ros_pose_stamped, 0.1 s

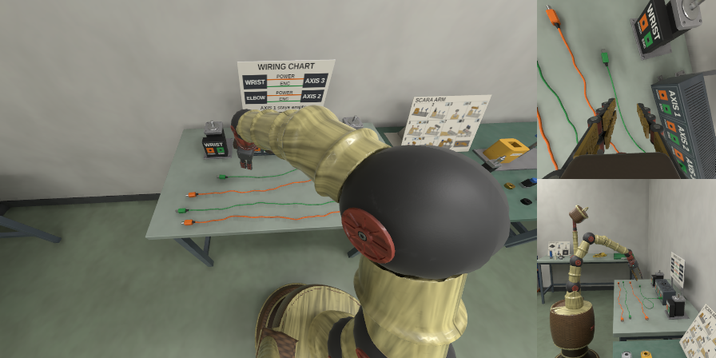R 526 431 146, 35 18 -92, 93 4 36, 42. Camera 47 215 702, 58 16 -80, 26 -96 0
pose: {position: {x: 0.5256, y: 0.4311, z: 0.1463}, orientation: {x: 0.666, y: 0.718, z: 0.189, w: 0.068}}
gripper: {position: 0.0420}

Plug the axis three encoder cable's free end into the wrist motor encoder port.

pose: {position: {x: 0.5065, y: 0.4608, z: 0.1450}, orientation: {x: 0.643, y: 0.746, z: 0.172, w: -0.008}}
